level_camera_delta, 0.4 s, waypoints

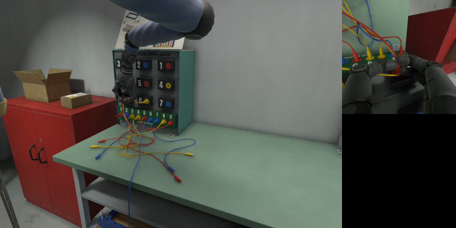R -274 281 1114, -24 93 29, -84 -35 42, 0, tips 0 -14 160, 15 4 160, -15 12 160. Base. Camera 464, 0 31 95, 100 -1 0

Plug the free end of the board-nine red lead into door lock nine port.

R506498512501500500500t500513492i500492495m500490495 B500500500
